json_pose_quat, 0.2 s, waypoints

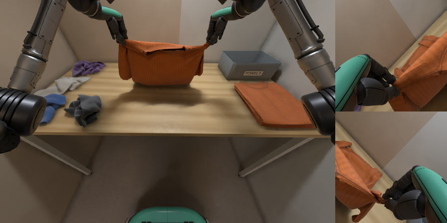R 730 -187 285, 24 7 -97, 92 30 25, 0, tips 14 44 123, 23 53 126, 5 42 123, -12 47 122, -28 49 109. L 732 193 285, 24 -8 -97, -92 30 -25, 0, tips 17 -43 125, 22 -57 127, 4 -46 125, -12 -47 121, -28 -49 109. Base. Head 0 34. Camera 177 0 425, 69 0 -72, 0 -100 0
{"right": {"position": [0.730, -0.187, 0.285], "rotation": [0.078, 0.581, 0.804, 0.102], "gripper": 0.000, "thumb": [0.014, 0.044, 0.123], "index": [0.023, 0.053, 0.126], "middle": [0.005, 0.042, 0.123], "ring": [-0.012, 0.047, 0.122], "little": [-0.028, 0.049, 0.109]}, "left": {"position": [0.732, 0.193, 0.285], "rotation": [0.074, -0.582, 0.803, -0.101], "gripper": 0.000, "thumb": [0.017, -0.043, 0.125], "index": [0.022, -0.057, 0.127], "middle": [0.004, -0.046, 0.125], "ring": [-0.012, -0.047, 0.121], "little": [-0.028, -0.049, 0.109]}, "base": [0.000, 0.000, 0.000], "head": [-0.001, 0.601]}

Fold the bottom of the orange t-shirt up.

{"right": {"position": [0.712, -0.188, 0.268], "rotation": [0.073, 0.579, 0.806, 0.097], "thumb": [0.022, 0.082, 0.099], "index": [0.017, 0.024, 0.112], "middle": [0.006, 0.035, 0.118], "ring": [-0.012, 0.048, 0.122]}, "left": {"position": [0.714, 0.192, 0.268], "rotation": [0.072, -0.581, 0.805, -0.098], "thumb": [0.022, -0.086, 0.097], "index": [0.019, -0.028, 0.113], "middle": [0.006, -0.035, 0.118], "little": [-0.028, -0.050, 0.109]}}
